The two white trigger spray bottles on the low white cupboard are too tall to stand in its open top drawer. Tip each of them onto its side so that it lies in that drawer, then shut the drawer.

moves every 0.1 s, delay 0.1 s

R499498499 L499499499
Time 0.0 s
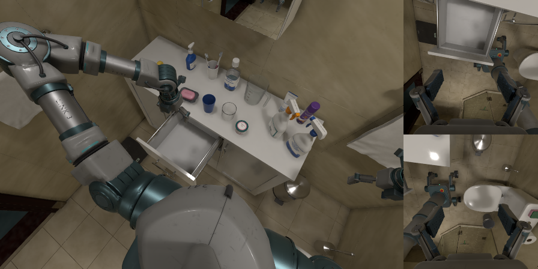C566 R633661272500600501590500456096e636616192 L470668346499600499590500456096e403573329

L499499499500499499500
L499499499500497498500
L500499500499492496500
L501499500497487492500e490505495
L503499501496482488500
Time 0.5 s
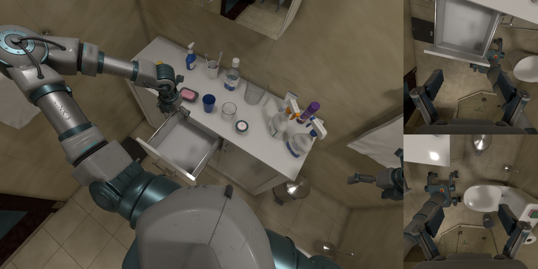C566 R633661272500600500590500456096e636616192 L471668346506600498594493467096e400575327

L505498502495476486500e481513491
L507496503493471482500e478513487
L510495506491467479500e475519486
L513493508488464476500e473527485
L516491511484460473500e474533485
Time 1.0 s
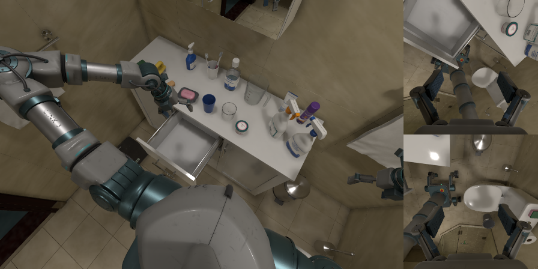C566 R633661272500600500590500456096e636616192 L476667349542591496588460525096e387584320

L518488515480458470500e474539484
L520485518476457467500e477546485
L521483521472457464500e482552487
L521482524468459462500e487557489
L520482526463461459500e494562491
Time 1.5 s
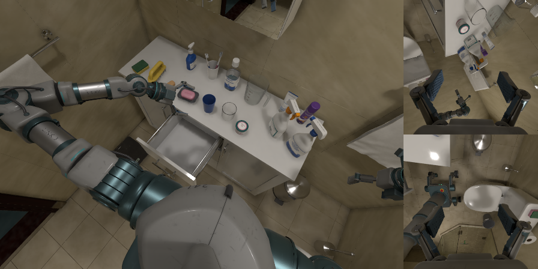C566 R633661272500600500590500456096e636616193 L488659360585550515507461592096e376610312

L521485528458463457500e502566495
L524488528455467456500
L528492524453472456500
L533498520451477455500
L540503514450481456500e540561514
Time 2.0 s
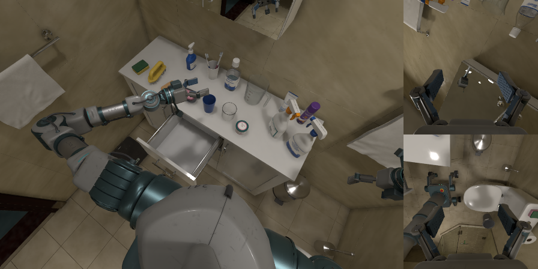C566 R633661272500600500590500456096e637616192 L503655374588503547461561569096e384645313

L549507507449486459500e548549520
R500499499 L557507498450490462500e555541523
L564509487450493466500e561535523
L568509476452496471500e564526524
L570508466456499475500e566517523
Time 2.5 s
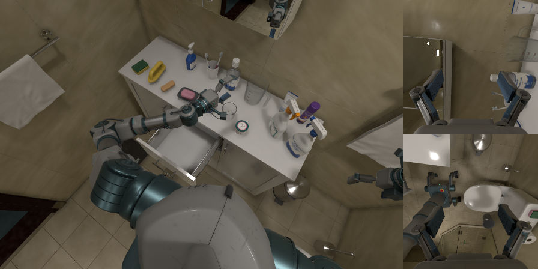C566 R633661272500600500590500456096e636617192 L535660372577502563515597480096e414666324

L568506457459500480500e566508522
L564504451462501485500e566501520
L557503447466501489500e564494518
L549502445471501493500e560489515
L541502445475501496500e556485511
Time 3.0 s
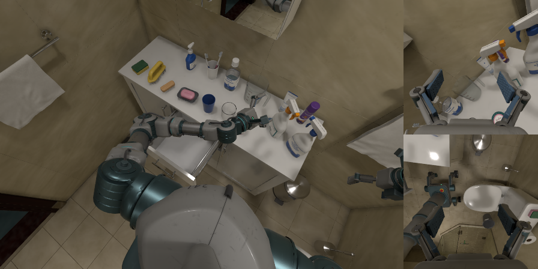C566 R633661272500600500590500456096e635616193 L568663346580522556537556426096e448667334

L532502449479500498500e550483508
L524502454483500500500e544483506
L517502459487499501500e539483504
L512502465490499502500e534484501
L508501472492499502500e527486500
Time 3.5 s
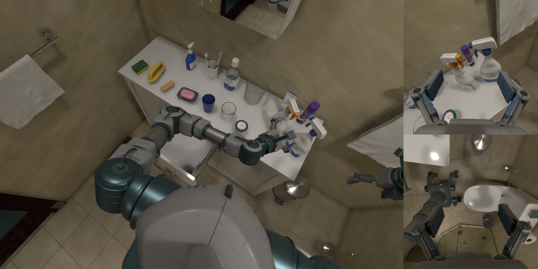C566 R632661272500600500590500456096e635617193 L581666322579537549539532414096e471659336

L505501479495499501500e521489500
L502500485497499501500e515492500
L500500492498500501500e509495499
hold
hold
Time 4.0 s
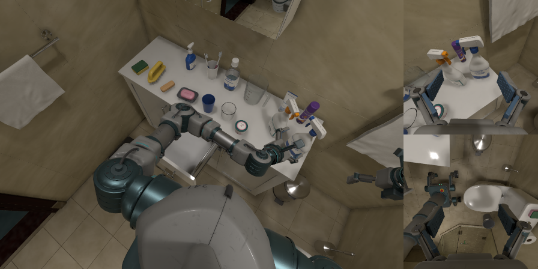C566 R632661272500600500590500456096e635617193 L583667315577541548540528412096e477655336

L498498500
hold
hold
hold
L498498499
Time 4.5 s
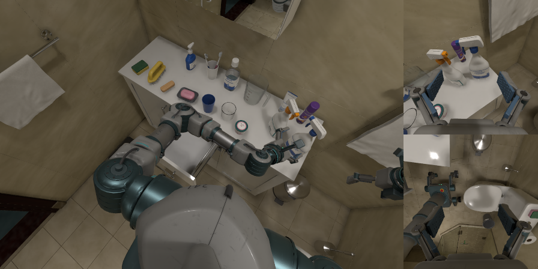C566 R632661272500600500590500456096e635617193 L583667315577541548539528412096e477655336

L497497499
L497497499
hold
hold
L498501504499500499495
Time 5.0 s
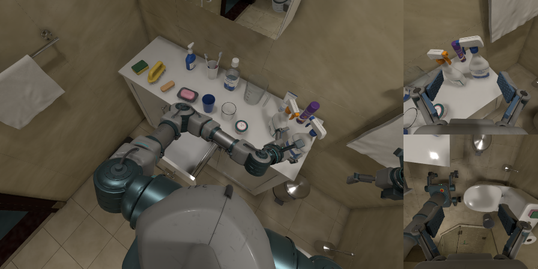C566 R632661272500600500590500456096e635617193 L582666315577541548539528412096e477655336

L499505509498499499479
L499512516496499498500
L501518522494500496472
L505526522493500493500
L509533519493500490490e487519491
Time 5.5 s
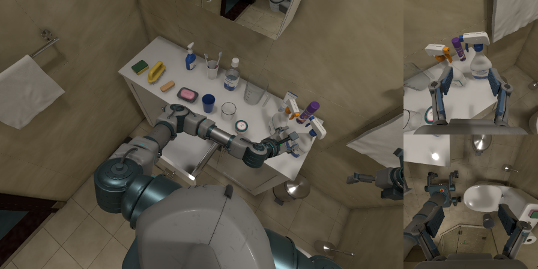C566 R632661272500600500590500456096e635617193 L584675324579541545542517411061e470660336

L515536510495501486500e494526483
L520537500498501484500e501532473
L521533493499501486500
L518526490500501488500
L512516492500501491500
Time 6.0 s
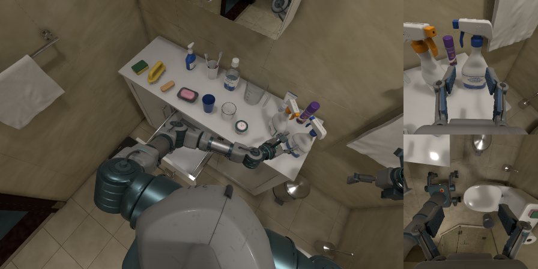C566 R632661272500600500590500456096e635617193 L595693326588522543543502410056e470674323

L507509495500501494500
L503503498
hold
hold
hold
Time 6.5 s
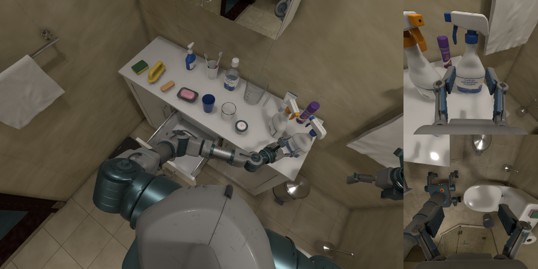C566 R632661272500600500590500456096e635617193 L597696324589518542542500409056e471677319

L504499502
L511499505
L521500509
L529501513
L532501515e535488493
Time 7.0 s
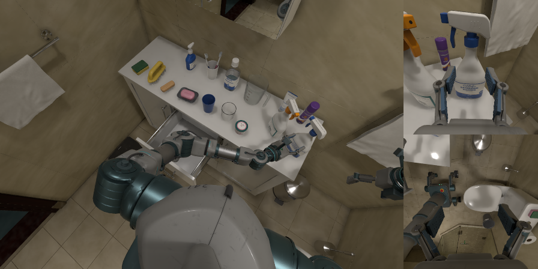C566 R632661272500600500590500456096e635617193 L606697329589517542542500409056e479676317

L530500514e534486493
L527499512
L522498510
L514497507
L508497504500500500482
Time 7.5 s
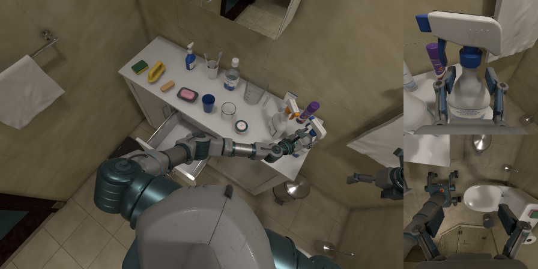C566 R632661272500600500590500456096e635617193 L620698335589517542542500409056e493670313

L503495502
L499492500
hold
hold
hold
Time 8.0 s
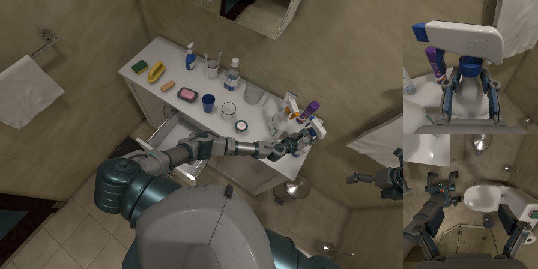C566 R632661272500600500590500456096e635617193 L621696336589517542542500409038e494669313

L498497500500500500462
hold
hold
hold
L499498498
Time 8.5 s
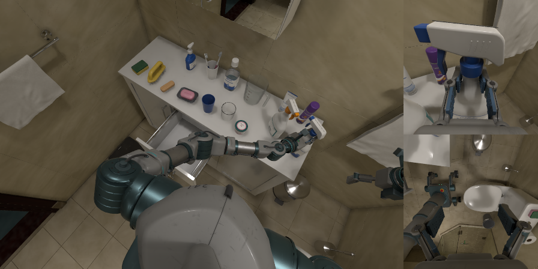C566 R632661272500600500590500456096e635617193 L621696336589518542543500409030e494669313

hold
hold
hold
L498495499
L496491498
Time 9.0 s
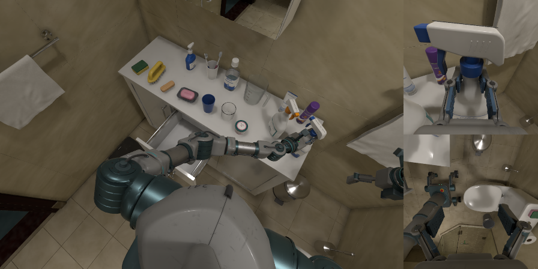C566 R632661272500600500590500456096e635617193 L621696336589518542542500409030e494669313

L491483496
L483476492500501500500
L471473489500501502500e477494525
L461475487500502504500e471491530
L453483488500503508500e467488531
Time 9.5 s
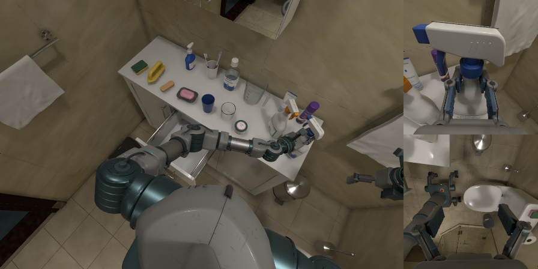C566 R631661272500600500590500456096e634616193 L609687331589522540541502409030e482667324

L448492490499503511500e466485530
L445498492498503514500e466481529
L443503494498504516500e467477528
L442505495498504518500e468473526
L442506496497504519500e470473522
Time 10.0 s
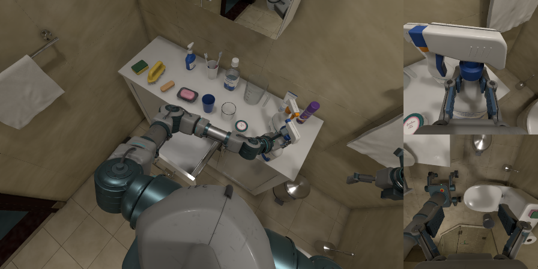C566 R632661272500600500590500456096e635616193 L580688327581548534534509406030e462657339

L442505496497504519500e471472519
L442506496497504519500e473473515
L443505496497504519500e473473513
L441507496497504519500e473474510
L443509499499505518500e472476508
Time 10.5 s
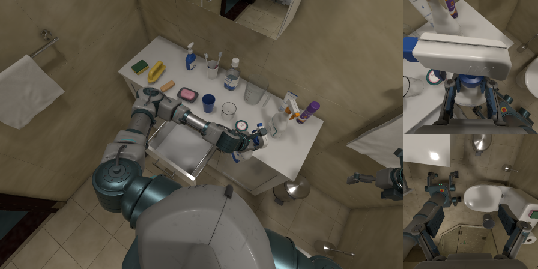C566 R632661272500600500590500456096e635616192 L549693325562575524522513403030e445643347

L447512503500507517500e472479505
L450517510501509516500e472480503
L453522515502511514500e471481501
L454527520503513514500
L455528522503514514500
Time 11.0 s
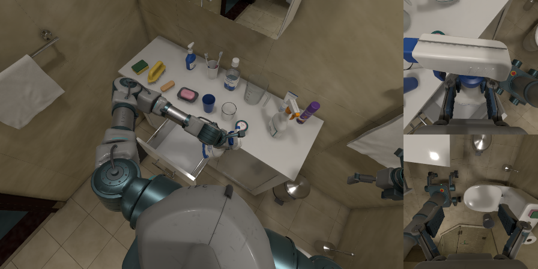C566 R633661272500600500590500456096e635616192 L524705331543589517500518402029e428634348

L456529523504515514500
L458529523504515514500
L457530523504514514500e492491499
L458528522504514514500e496492500
L458528522505515514500e499493501
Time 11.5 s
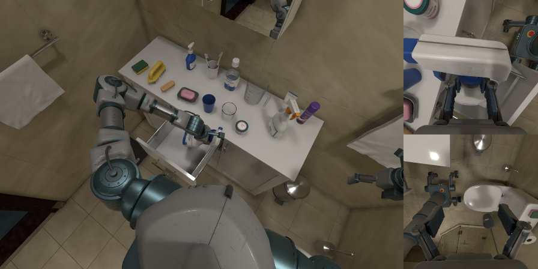C566 R633661272500600500590500456096e636616192 L501724343527596512468521408030e419630346

L459527522505514514500
L463523520504512513500
L469519516504510511500e499507498
L480511510503507508500e498510497
L487505505502504506500e501505499
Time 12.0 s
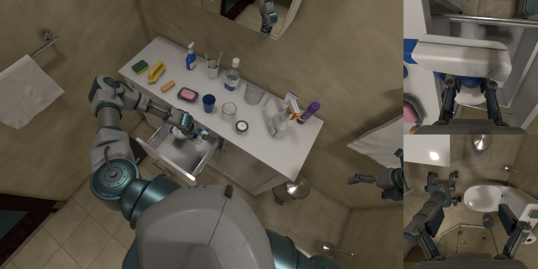C566 R633661271500600500590500456096e636616192 L484737353513598513445517418030e417631344

L493500502e504501501
L497497500e505500502
hold
L500495499502500502500
L499496499503500502500
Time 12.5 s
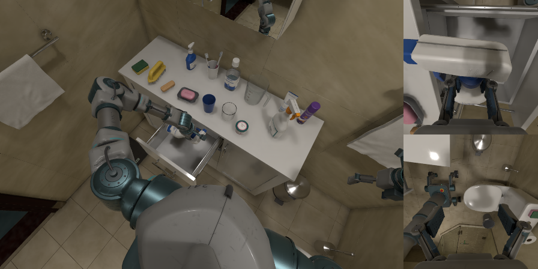C566 R633661271500600500590500456096e636616192 L483738354511599513444517419030e417631344

hold
L499497499502500502500
hold
L499497499
L500504500
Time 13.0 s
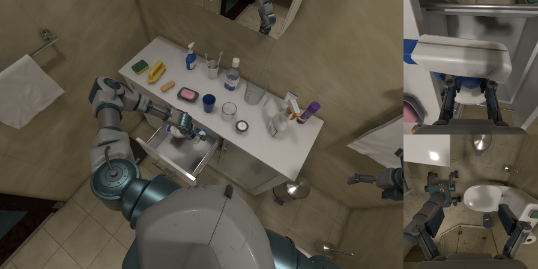C566 R633661271500600500590500456096e636616192 L483738354510598514444517419030e417631344

L500514502
L501529504
L502541506
L503548507
L503550507
